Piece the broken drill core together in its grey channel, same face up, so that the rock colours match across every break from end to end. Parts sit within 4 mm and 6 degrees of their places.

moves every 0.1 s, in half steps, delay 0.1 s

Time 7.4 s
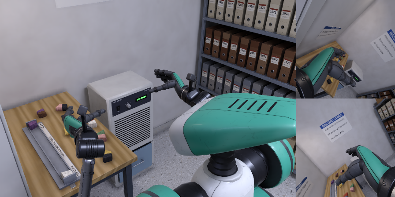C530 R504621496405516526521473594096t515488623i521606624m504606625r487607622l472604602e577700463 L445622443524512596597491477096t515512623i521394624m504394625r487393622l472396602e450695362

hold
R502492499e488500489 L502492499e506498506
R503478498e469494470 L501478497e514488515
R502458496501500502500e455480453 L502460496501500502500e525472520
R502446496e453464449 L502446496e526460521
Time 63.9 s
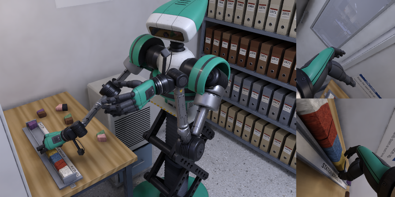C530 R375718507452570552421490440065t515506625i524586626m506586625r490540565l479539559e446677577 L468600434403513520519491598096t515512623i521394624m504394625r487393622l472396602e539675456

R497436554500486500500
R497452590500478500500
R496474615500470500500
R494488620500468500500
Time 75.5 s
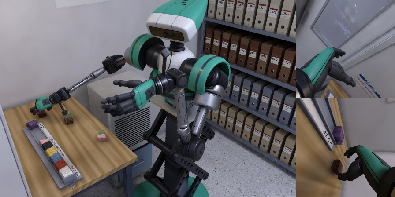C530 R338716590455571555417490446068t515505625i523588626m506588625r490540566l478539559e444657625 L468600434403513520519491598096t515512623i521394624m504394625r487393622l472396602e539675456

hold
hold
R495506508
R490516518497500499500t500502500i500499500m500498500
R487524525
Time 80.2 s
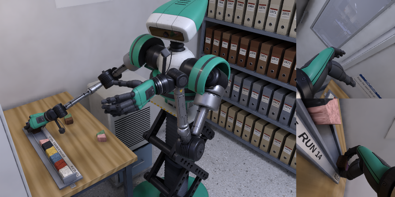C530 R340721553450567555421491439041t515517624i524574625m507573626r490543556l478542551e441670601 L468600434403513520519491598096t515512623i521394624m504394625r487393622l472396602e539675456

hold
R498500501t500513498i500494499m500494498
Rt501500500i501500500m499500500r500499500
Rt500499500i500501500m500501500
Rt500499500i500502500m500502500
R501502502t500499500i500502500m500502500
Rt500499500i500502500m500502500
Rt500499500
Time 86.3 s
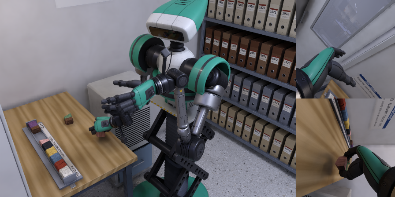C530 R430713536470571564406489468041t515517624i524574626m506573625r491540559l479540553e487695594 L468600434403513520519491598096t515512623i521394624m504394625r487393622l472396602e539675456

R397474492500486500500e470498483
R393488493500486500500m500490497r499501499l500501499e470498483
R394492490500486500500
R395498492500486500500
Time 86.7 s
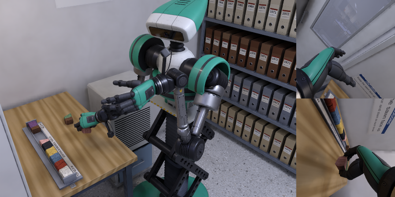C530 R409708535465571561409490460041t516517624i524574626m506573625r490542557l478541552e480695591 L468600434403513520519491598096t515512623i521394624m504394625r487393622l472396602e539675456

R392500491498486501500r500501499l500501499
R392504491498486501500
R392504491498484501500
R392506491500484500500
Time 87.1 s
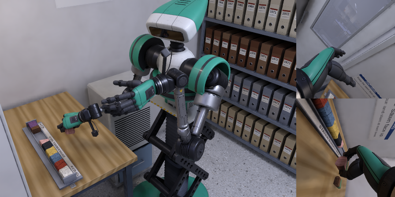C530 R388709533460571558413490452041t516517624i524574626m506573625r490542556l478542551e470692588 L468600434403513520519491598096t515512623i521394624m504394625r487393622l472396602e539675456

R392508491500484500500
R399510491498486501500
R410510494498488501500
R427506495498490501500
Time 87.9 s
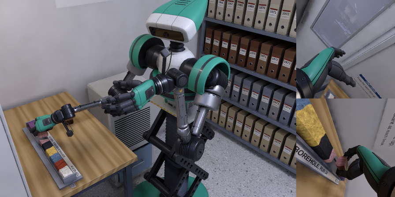C530 R357712531452571552420490440041t516517624i524574626m506573625r490543556l478542551e456685584 L468600434403513520519491598096t515512623i521394624m504394625r487393622l472396602e539675456

hold
hold
hold
R502508496504500502500
R503520493506502506500
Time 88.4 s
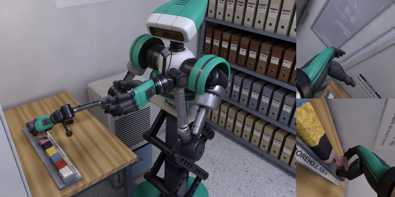C530 R357712531452571551421490440041t515517624i524574626m506573625r490543556l478542551e456685584 L468600434403513520519491598096t515512623i521394624m504394625r487393622l472396602e539675456

R503530493
R502532496
R504530495
R504524495
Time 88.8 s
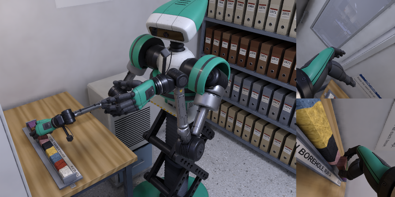C530 R357718530451569554420489441041t515517624i524574626m506573625r490543556l478542551e457686582 L468600434403513520519491598096t515512623i521394624m504394625r487393622l472396602e539675456

R505516497
R503510498
R502506499t502524495
R500502500
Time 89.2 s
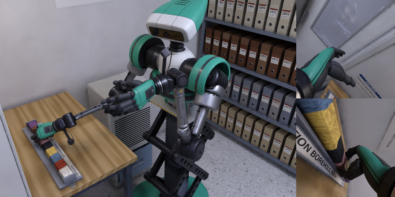C530 R358721529451569554420489440041t515517624i524574626m506573625r490543556l478542551e457686581 L468600434403513520519491598096t515512623i521394624m504394625r487393622l472396602e539675456

R500500500
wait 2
Rt501513498i499493499m500495499
Rt501500500i500500501m500499500
Rt500499500i500501500m500501500
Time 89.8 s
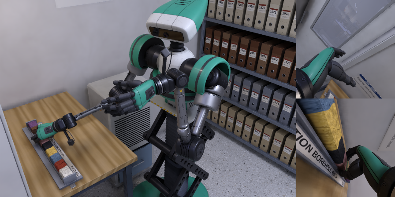C530 R358721529451569553420489440043t515516625i524574626m506573625r490543556l478542551e457686581 L468600434403513520519491598096t515512623i521394624m504394625r487393622l472396602e539675456

Rt500499500i500502500m500502500
Rt500499500m500502500
Rt500499500i500502500m500502500
hold
Rm500501500
Rt500501500m500501500r500500503l500500503
Rt500502500r500498506l500499504
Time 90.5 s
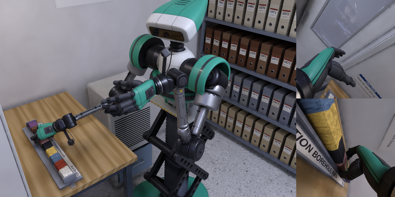C530 R358721529451569554420489440048t515514625i524577626m506576625r490543556l478542551e457686581 L468600434403513520519491598096t515512623i521394624m504394625r487393622l472396602e539675456

Rr500498504l501497506
R500498500t500499500i499503500m500503500r500498505l500498503
R500488500t500492500i499508500m500509500r500499504
R501474502t500488500i500510500m500511500r500499503l500500502
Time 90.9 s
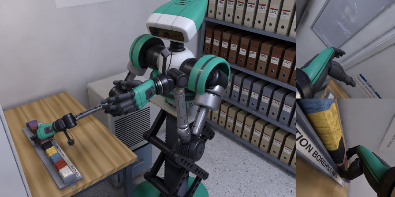C530 R358721529451569554420489440049t515514625i524579626m506579625r490541562l478540556e457686581 L468600434403513520519491598096t515512623i521394624m504394625r487393622l472396602e539675456

R501450502t500492500r500500502
R505432504r500500502e490494514
R519420514l501500501
R537424528
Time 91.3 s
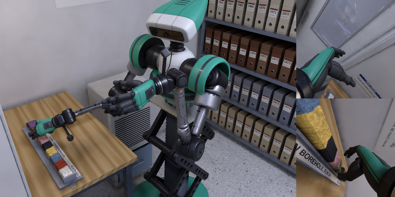C530 R358713529451569553420489440068t515505625i524587626m507588625r490540565l478540558e456686583 L468600434403513520519491598096t515512623i521394624m504394625r487393622l472396602e539675456

R558446546
R572472556l500499501
R574496555
R565506549
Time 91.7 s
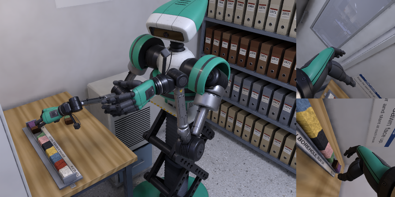C530 R370701538450569553421489440068t515505625i524588626m507588625r490540566l479539559e463688596 L468600434403513520519491598096t515512623i521394624m504394625r487393622l472396602e539675456

R548508538
R532506527
R516504514
R506502506
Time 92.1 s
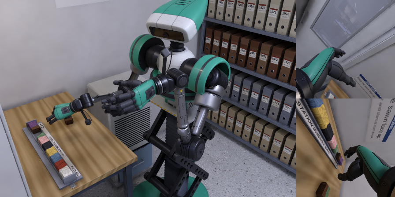C530 R379703545450569553421489440068t515505625i524588626m507588625r490540566l479539560e469689603 L468600434403513520519491598096t515512623i521394624m504394625r487393622l472396602e539675456

hold
hold
hold
B499499495
B497497485
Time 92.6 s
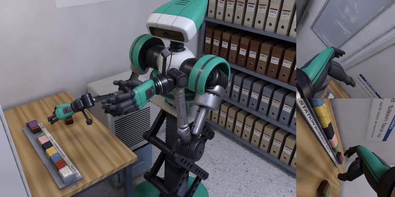C530 R379703546451569554420489441068t515505625i524588626m507588625r490540566l479539560e469689603 L468600434403513520519491598096t515512623i521394624m504394625r487393622l472396602e539675456

B495494472
B493491461
B490488450
B488486441
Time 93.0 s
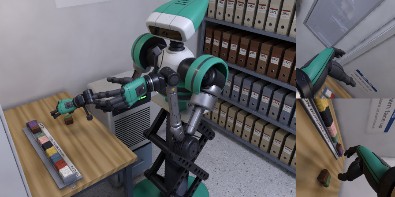C530 R380703565457569558415489449068t515505625i524588626m507588625r490540566l479539560e475689613 L457600445405513530529491595096t515512623i521394624m504394625r487393622l472396602e530675461

B487485432
B486484426
B484483420
B483481416
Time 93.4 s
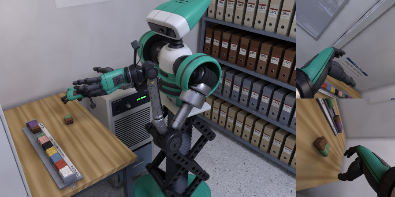C530 R387703604469569566406489467068t515505625i524588626m507588625r490540566l479539560e490689632 L439600471413513548547491588096t515512623i521394624m504394625r487393622l472396602e514675472

B483481414
B483481414
B483481415
B484482418
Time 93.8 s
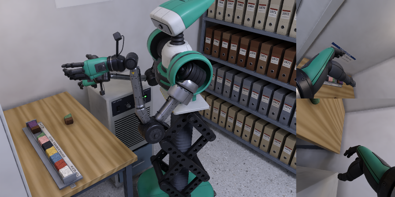C530 R406703648486569571401489490068t515505625i524588626m507588625r490540566l479539560e513689651 L425600507427513567567491574096t515512623i521394624m504394625r487393622l472396602e497675489

B485483423
B486485430
B487486437
B489488446
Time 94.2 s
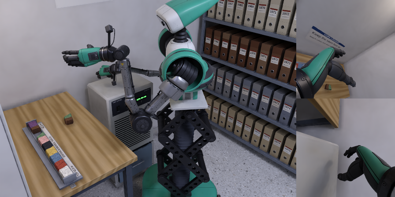C530 R430703680500569573401489510068t515505625i524588626m507588625r490540566l479539560e535689662 L420600538442513580580491559096t515512623i521394624m504394625r487393622l472396602e487675506

B492490456
B494492468
B496495479
B499498490
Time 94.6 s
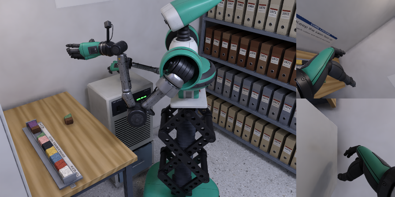C530 R444703694507569572403489520068t515505625i524588626m507588625r490540566l479539560e546689665 L420600554450513586585491551096t515512623i521394624m504394625r487393622l472396602e484675516

B502501491
B507502482
B512504466
B517505452
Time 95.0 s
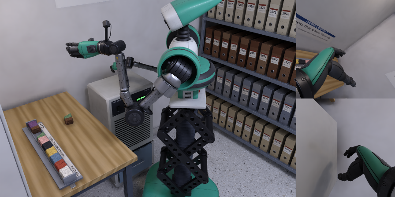C530 R448702699511569572404489525068t515505625i524588626m507588625r490540566l479539560e548689665 L417600559454513588588491547096t515512623i521394624m504394625r487393622l472396602e478675519

B520506440
B524506431
R500500500 B527507424
B528507420
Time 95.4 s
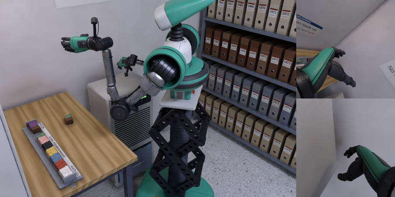C530 R462703714524569569410489542068t515505625i524588626m507588625r490540566l479539560e554689663 L406600583471513595595491530096t515512623i521394624m504394625r487393622l472396602e459675531

B528507418
B527507420
B526507424
B524507432
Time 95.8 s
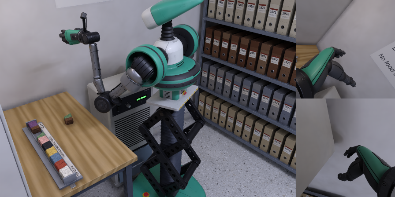C530 R482703729538569562421489561068t515505625i524588626m507588625r490540566l479539560e562689658 L399600614493513599599491508096t515512623i521394624m504394625r487393622l472396602e440675551

B521506441
B516505453
B511503466
B506502482
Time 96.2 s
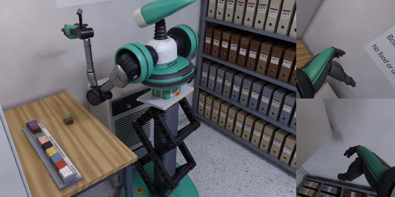C530 R496703736547569556431489571068t515505625i524588626m507588625r490540566l479539560e565689655 L398600633507513599599491494096t515512623i521394624m504394625r487393622l472396602e430675566

hold
hold
hold
hold
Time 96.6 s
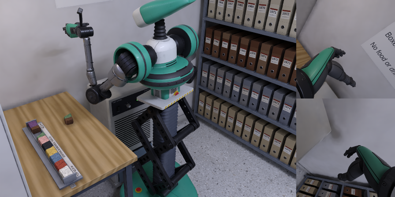C530 R498703736547569555431489572068t515505625i524588626m507588625r490540566l479539560e566689654 L398600634508513599599491493096t515512623i521394624m504394625r487393622l472396602e429675567

hold
hold
hold
hold
hold
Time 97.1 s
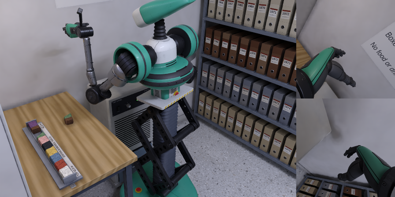C530 R498703736547569555431489572068t515505625i524588626m507588625r490540566l479539560e566689655 L398600635508513599599491493096t515512623i521394624m504394625r487393622l472396602e429675567

Lr500502500
Li501500500m501500500r500520501l501508504
Li502500500r501551487l503537506
Li502500500m502500500r502562458l507561486
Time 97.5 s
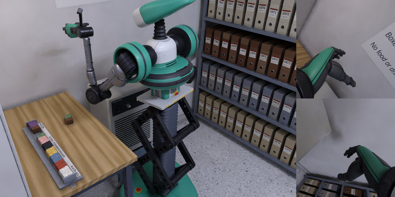C530 R498703736547569555431489572068t515505625i524588626m507588625r490540566l479539560e566689655 L398600634508513599599491493096t515512623i522395624m505394625r488418621l473409608e429675567

Lr502542447l506553460
Lr502516462l505527456
Lr501502486l501504474
Lr500500498l500500491
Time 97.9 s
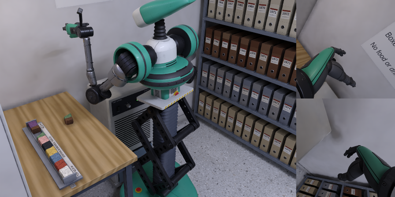C530 R498703736547569555431489572068t515505625i524588626m507588625r490540566l479539560e566689654 L398600634508513599599491493096t515512623i523394624m506394625r490461570l479462565e429675567

Lt500498501i501506501m500503500r500499496l500499494
L498506497496506500500t500492501i501511501m500508500l500500496
L495512492489512502500t500489501i500514501m500512500
L490522485483518504500t500488501i500511500m500512500
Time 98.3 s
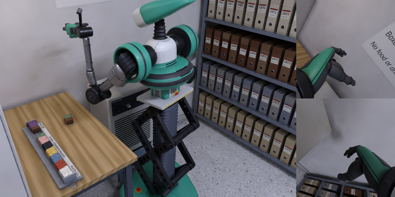C530 R498703736547569555431489572068t515505625i524588626m507588625r490540566l479539560e566689655 L398601634511516598599491490086t515505624i524406626m506402625r490460566l479461560e428675566

L487528480479524504500t500493500i500504500m500510500
L486534478477530505500t500495500i500502500m500505500
L488534477476532506500t500499500m500501500
L488536477475530509500t500491501i500506500m500504500r500500499l500500499
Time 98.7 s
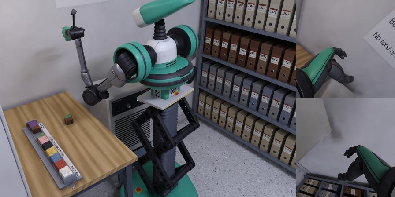C530 R498703736547569555431489572068t515505625i524588626m507588625r490540566l479539560e566689655 L396607630526529592597492475072t515497624i524411626m506410625r490460566l479461560e426674562

L489536476476530511500t500498500i500501500m500501500r499500500l501500500
L490536478477532512500t500492500i500502500m500504500r500500499l500500499e481488463
L492536477477532512500t500502499i500498500m500499500r500500501l500500501e475482447
L492538477476530515500e474480438
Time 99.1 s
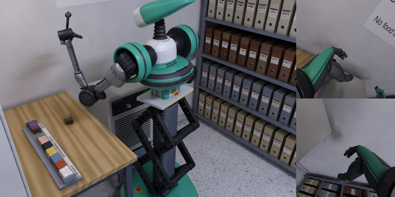C530 R498703736547569555431489572068t515505625i524588626m507588625r490540566l479539560e566689654 L394617625543548577588493454063t515491625i524413626m506413625r490460565l479461559e421671553

L492540477478530517500e477478434
L492540477479530516500e482480447
L493538478480532517500l500500499e485478450
L493538478481532519500e487476451
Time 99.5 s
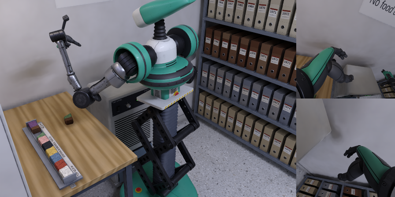C530 R498703736547569555431489572068t515505625i524588626m507588625r490540566l479539560e566689655 L393626619552563558577495437068t515495624i524412626m506412625r490460566l478461560e417667542

L493540478483530521500e491478456
L495540477484530520500e492478455
L496542479484530520500e493480459
L495542477485530521500
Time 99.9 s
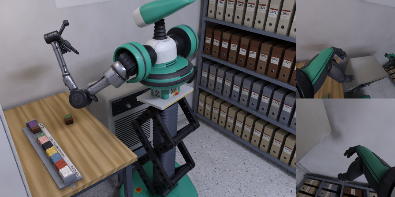C530 R498703736547569555431489572068t515505625i524588626m507588625r490540566l479539560e566689655 L392634614552576539563496422068t515495624i524412626m506412625r490460566l478461559e415662533

L496542479486530523500
L496542479487532525500e502492477
L496544479490532525500e501484461
L496544476490530525500e504486462
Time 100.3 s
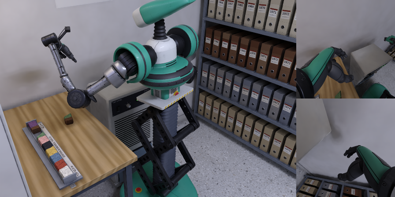C530 R498703736547569555431489572068t515505625i524588626m507588625r490540566l479539560e566689655 L391644609546587521545498411068t515495624i524412626m506412625r490460566l478461559e415660528

L496544476492530524500e506496472
L496544476493532526500
L498546478496532527500
L498544475496530527500
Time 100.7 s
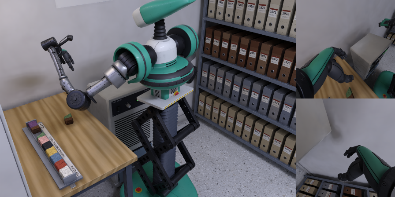C530 R498703736547569555431489572068t515505625i524588626m507588625r490540566l479539560e566689654 L389653603533594508524500403068t515495624i524412626m506412625r490460566l478461559e417660523

L498544475497530525500
L498546475499530527500
L498546475501532528500
L497546473503532527500
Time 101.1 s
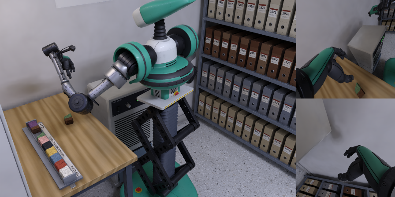C530 R498703736547569555431489572068t515505625i524588626m507588625r490540566l479539560e566689654 L388663598516599503503502400068t515495624i524412626m506412625r490460566l478461559e420663518

L497546473503530527500
L499548472505530526500
L499548472505530526500
L499548472507532526500
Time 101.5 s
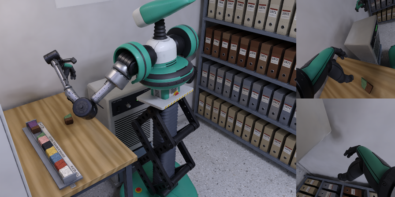C530 R498703736547569555431489572068t515505625i524588626m507588625r490540566l479539560e566689655 L387672592499600504481504402068t515495624i524412626m506412625r490460566l478461559e427667513

L498548471509532525500
L498550471511532524500
L498550471511530524500
L496550472512530523500
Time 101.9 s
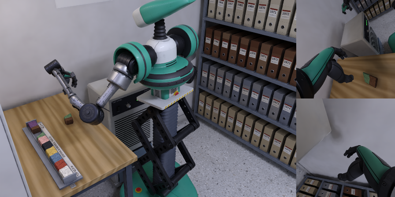C530 R498703736547569555431489572068t515505625i524588626m507588625r490540566l479539560e566689655 L386682587485598514459506409068t515495624i524412626m506412625r490460566l478461559e435672509

L495548470512532523500
L497550469514532522500
L495550467516532521500
L495550467517530520500
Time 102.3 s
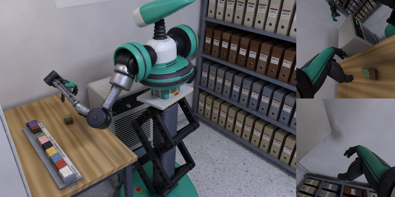C530 R498703736547569555431489572068t515505625i524588626m507588625r490540566l479539560e566689655 L385692581475593528439508421068t515495624i524412626m506412625r490460566l478461559e443676506

L494550468517530520500
L494552468519532519500
L494552468520532516500
L494550468521530515500
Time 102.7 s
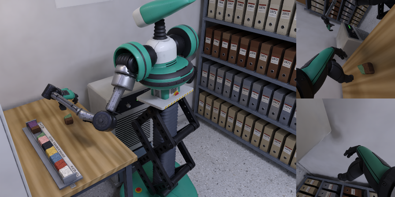C530 R498703736547569555431489572068t515505625i524588626m507588625r490540566l479539560e566689655 L384702576473584546423510437068t515495624i524412626m506412625r490460566l478461559e448678506

L494550468521530515500
L493546471519528514500
L494540476516524511500
L495530482513518506500
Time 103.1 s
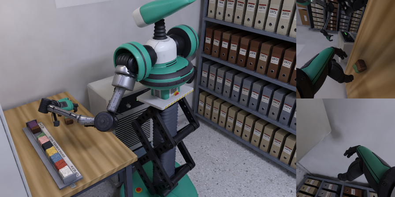C530 R498703736547569555431489572068t515505625i524588626m507588625r490540566l479539560e566689655 L383711571477574563412511455068t515495624i524412626m506412625r490460566l478461559e449679507

L497520488509512503500
L498510494504506502500
L499504498501502502500
hold
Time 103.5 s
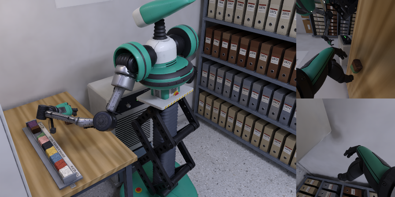C530 R498703736547569555431489572068t515505625i524588626m507588625r490540566l479539560e566689655 L383714569479571568409511460068t515495624i524412626m506412625r490460566l478461559e448679508

hold
L500512514500502500500
L499526532t500498500i500502500m500502500
L496538541501502502500t500493501r500500499
L490542540t500496500i500501500
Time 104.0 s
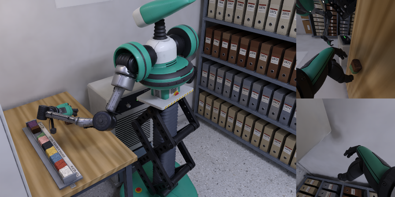C530 R498703736547569555431489572068t515505625i524588626m507588625r490540566l479539560e566689655 L383717573480571568408511461066t515494624i524413626m506412625r490460566l478461559e446680511

L491538530t500493500i500506500m500507500
L493530519t500490500i500511500m500512500
L497518509t500489500i500511500m500512500
L498510504t500490500i500512500m500512500
